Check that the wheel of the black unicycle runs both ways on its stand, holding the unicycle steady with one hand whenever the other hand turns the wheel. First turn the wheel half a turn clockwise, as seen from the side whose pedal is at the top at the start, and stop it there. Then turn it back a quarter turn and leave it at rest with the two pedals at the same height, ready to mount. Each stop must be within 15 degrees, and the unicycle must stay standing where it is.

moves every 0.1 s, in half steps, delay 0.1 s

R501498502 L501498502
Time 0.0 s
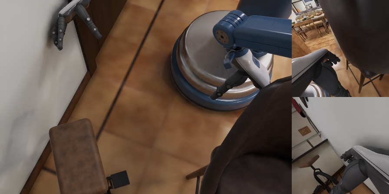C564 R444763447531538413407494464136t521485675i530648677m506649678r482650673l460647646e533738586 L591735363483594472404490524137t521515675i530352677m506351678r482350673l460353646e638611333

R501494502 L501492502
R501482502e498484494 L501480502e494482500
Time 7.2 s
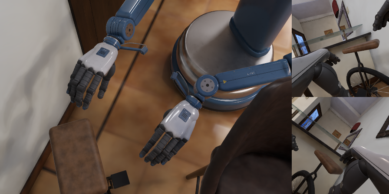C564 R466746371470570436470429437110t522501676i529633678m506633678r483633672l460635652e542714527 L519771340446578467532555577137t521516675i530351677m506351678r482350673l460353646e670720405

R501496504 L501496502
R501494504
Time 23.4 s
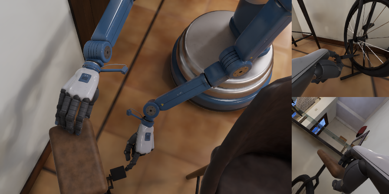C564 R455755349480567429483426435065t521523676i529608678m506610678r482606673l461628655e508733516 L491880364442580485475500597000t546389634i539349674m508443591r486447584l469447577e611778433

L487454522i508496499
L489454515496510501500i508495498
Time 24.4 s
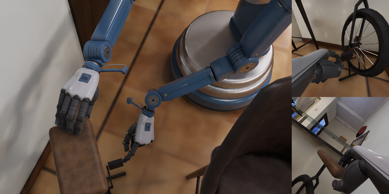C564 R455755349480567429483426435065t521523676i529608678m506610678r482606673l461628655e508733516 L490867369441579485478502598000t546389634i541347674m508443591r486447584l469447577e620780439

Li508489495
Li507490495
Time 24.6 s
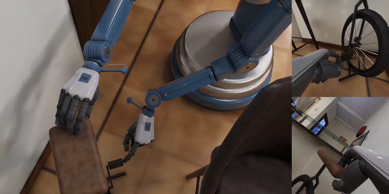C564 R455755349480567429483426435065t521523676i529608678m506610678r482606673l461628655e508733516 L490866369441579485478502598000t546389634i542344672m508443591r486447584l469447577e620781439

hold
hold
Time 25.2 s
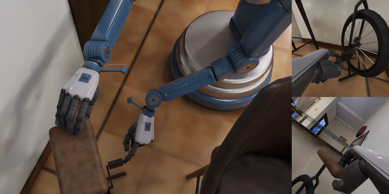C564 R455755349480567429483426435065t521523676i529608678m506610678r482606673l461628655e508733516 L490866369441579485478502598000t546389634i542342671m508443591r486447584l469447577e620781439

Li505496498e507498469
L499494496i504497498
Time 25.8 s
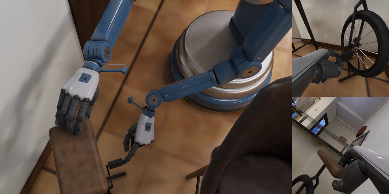C564 R455755349480567429483426435065t521523676i529608678m506610678r482605673l461628655e508733516 L490866369440579485479503598000t546389634i544338670m508443591r486447584l469447577e623780433

L507498501i498505502e510498477
Rt504516498i500493499 L510498504e511498478
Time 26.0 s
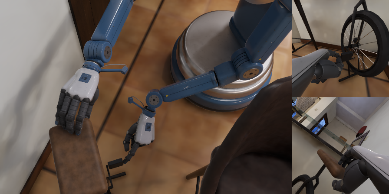C564 R455755349480567429483426435065t521523676i529608678m506610678r482605673l461628655e508733516 L491866369440579486480503598000t546389634i543341671m508443591r486447584l469447577e624780431

Rt502508500i500497500m500497500 L516492507i498503501e518498475
Rt500499500i500501500m500501500 L524486506e528498467
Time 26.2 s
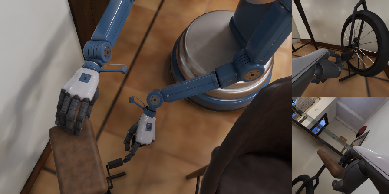C564 R455755349480567429483426435065t521523677i530608678m506610678r482605673l461628655e508733516 L492866370440579486481503598000t546389634i542343672m508443591r486447584l469447577e626780429

Rr500501500l500501500 L531478507e540498460
Ri500501500 L538472509e549498457
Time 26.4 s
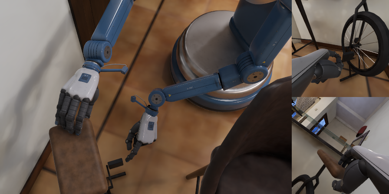C564 R456755349480567429482426435068t521521677i529609678m506611678r482606673l461628655e508733515 L495864370440579486481503598000t546389634i541344672m508443591r486447584l469447577e630780425

R501496502t501500500i500501500m500502500r500502500l500502499 L544470513e555498465
Rt501500500i500502500m500502500r500503500l500503499 L547468516e557500481
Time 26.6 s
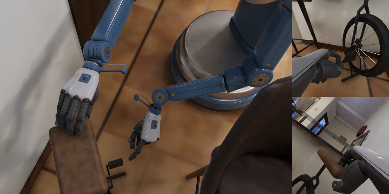C564 R456755349480568429482427434069t520520677i529610678m506612678r482607673l461626655e508733515 L500861371440579486480503598000t546389634i541344672m508443591r486447584l469447577e636780422

Rt501497500i500505500m500504500r500505500l500506498 L545468516e553502504
Rt501500500i500501500m500499500r500501500l499503499 L545470514e548504517
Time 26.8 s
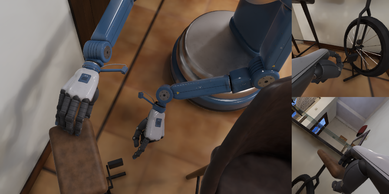C564 R455755349480568429482427434072t521519677i530612678m506614678r482609673l461629654e508733515 L504858373440579486481503598000t546389634i541344672m508443591r486447584l469447577e642780421

R502494506t501497500i500503500m500502500r500503500l500503499 L537472511
R503494512t500500499i500501500m501500500r500503500l499500500 L531476507
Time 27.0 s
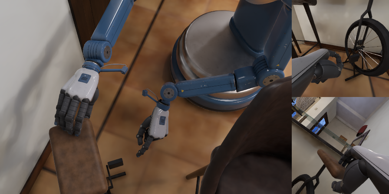C564 R455755349480568430482427434073t521519677i530613678m506613678r482610673l461630654e508733515 L508855374440579487481502598000t546389634i541344672m508443591r486447584l469447577e647780423

R503490523t500497500i500504500m500504500r500508500l500503499 L521484504
R504488533t499500500i500501500m500501500r500504500l500501500
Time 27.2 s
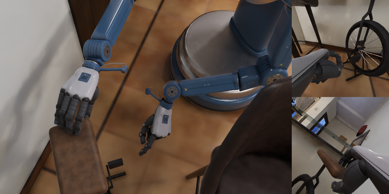C564 R455755351480568430482427434076t522518676i530615678m506615678r482614673l461632653e509735516 L511854375440579487481502598000t546389634i541344672m508443591r486447584l469447577e650780423

R505482545t500497500i500503500m500504500r500505500l500503499 L503496501
R507480555t500500501i500500501m500501500r500501500l500501500
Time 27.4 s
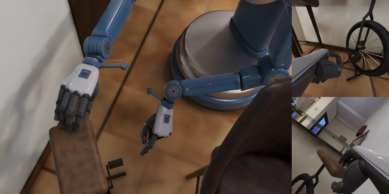C564 R456753355480568430482427434078t521517676i530616678m506616678r482617673l461633653e510738520 L511854375440579487481502598000t546389634i541344672m508443591r486447584l469447577e650780424

R504476565t500496500i500503500m500503500r500504500l500503499
R506474569t500499500i500501500m499500500r500501500l500501500
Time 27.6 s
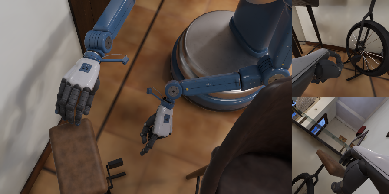C564 R456751361480568430482427434081t521515677i530617678m506618678r482618673l461634652e511742526 L511854375440579487481502598000t546389634i541344672m508443591r486447584l469447577e650780424

R506474569t500496500i500504500m500503500r500504500l500503499
R507476566t501500500i500501500m500501500r500501500l500501500
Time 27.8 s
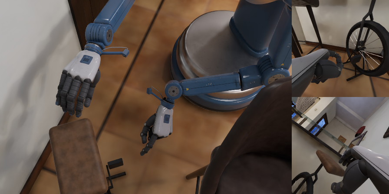C564 R456749368480568430482427434084t521514677i530619678m505619678r482620673l460635652e511746532 L511854375440579486481502598000t546389634i541344672m508443591r486447584l469447577e650780424

R504480554t500497500i500503500m500504500r500503500l500503499
R505486539t500494500i500506500m500506500r500506500l500505498
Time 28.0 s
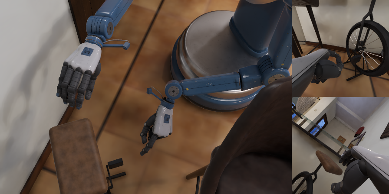C564 R457747374479568430482427434086t521513677i530620678m506620678r482621673l460636651e512748537 L511854375440579486481502598000t546389634i541344672m508443591r486447584l469447577e650780424

R503490523t500491500i500509500m500509500r500509500l500507497
Rt500490500i500509500m500509500r500510500l500507497
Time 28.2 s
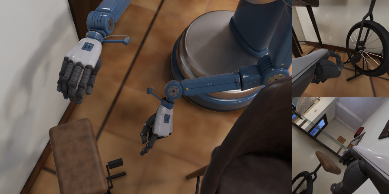C564 R457746376480568430482427434097t521508677i530626678m506626678r482627673l460641649e511748539 L511854375440579486481502598000t546389634i541344672m508443591r486447584l469447577e650780424

Ri500506500r500506500
Rm500503500l500501499
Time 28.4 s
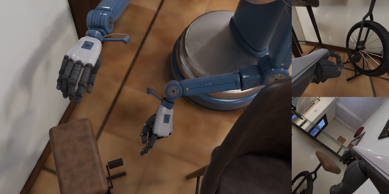C564 R457746376480568430482427434108t521502677i530631678m506631678r482632673l460644647e511748540 L511854375440579486481503598000t546389634i541344672m508443591r486447584l469447577e650780424

R503496501l500499501
Rl500497502
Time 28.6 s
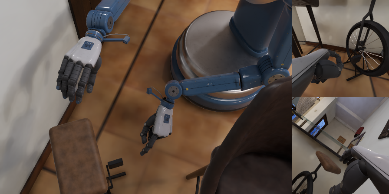C564 R457746376480568430482427434109t521501677i530632678m506631678r482632673l460644647e511748540 L511854375440579486481503598000t546389634i541344672m508443591r486447584l469447577e650780424

hold
hold
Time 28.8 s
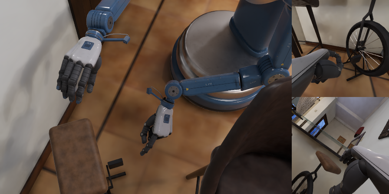C564 R457746376480568430482427434110t521501677i530632678m506632678r482632673l460642649e511748540 L511854375440579486481503598000t546389634i541344672m508443591r486447584l469447577e650780424

Rl500499501
Rl500499501
